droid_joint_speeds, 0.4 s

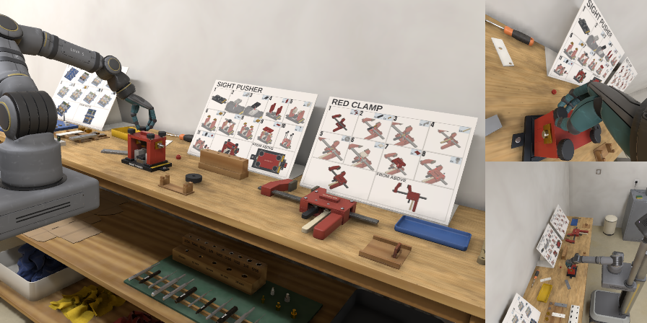R joints -85 50 -80 108 26 41 44, 498 100 116, 0 0 -100, 75 -66 0, 15, tips 10 25 104, 21 52 105, 5 53 105. Torso joints 559. Base. Camera -444 -924 422, 80 53 -28, 57 -82 7

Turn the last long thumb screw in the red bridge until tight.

[0.08, 0.26, -0.05, -0.24, 0.02, 0.41, 0.47, 1.00, 0.005, 0.001, -0.002, 0.000, 0.000, 0.000, 0.001, -0.002, -0.003, 0.000, 0.000, 0.000, 0.000]
